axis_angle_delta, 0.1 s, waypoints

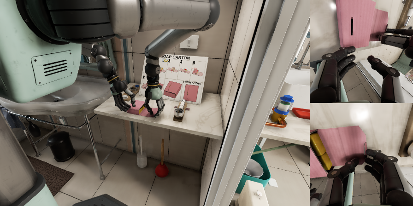R 453 -201 885, -7 -6 -100, 8 -99 6, 14, tips 0 -15 145, 23 20 148, 0 16 147, -23 14 146. L 402 -81 924, 0 -54 -84, 10 -84 53, 30, tips 0 25 145, 23 -23 146, 0 -23 146, -23 -23 147. Base. Camera -168 -498 1326, 79 37 -49, 43 -90 0

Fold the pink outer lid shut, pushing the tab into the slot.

right position: 0.1 0.1 0.0; rotation: 0.90 0.37 0.25 0.6; gripper: 1.4; thumb: 0.0 -0.2 0.1; index: 0.0 -0.8 -0.3; middle: 0.0 -0.1 0.0; ring: 0.0 0.1 0.0
left position: 0.0 0.1 0.0; rotation: -0.32 0.50 -0.80 0.7; gripper: 3.0; thumb: 0.0 -0.1 0.0; index: 0.0 -0.8 0.2; middle: 0.0 0.0 0.0; ring: 0.0 0.0 0.0
base: 0.0 0.0 0.0
